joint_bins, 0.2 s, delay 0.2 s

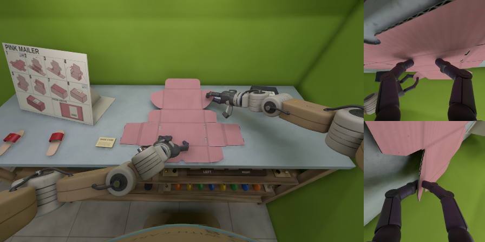R joints 69 26 -94 53 -5 17 39, 647 -129 58, 60 68 -42, -19 64 75, 0, tips 0 -14 144, 0 0 143. L joints 36 18 -81 110 23 -73 -49, 422 20 16, 70 -28 -66, 38 93 0, 46, tips 0 32 146, 0 -31 146. Torso joints 487. Base. Head 0 50. Camera 98 0 531, 64 0 -77, 0 -100 0

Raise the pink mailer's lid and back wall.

138 141 115 144 136 147 99 0 128 128 128 128 128 128 128 128 127 128 129 128 128 93 128 128 128 128 127 128 128 128 128 128 128 128
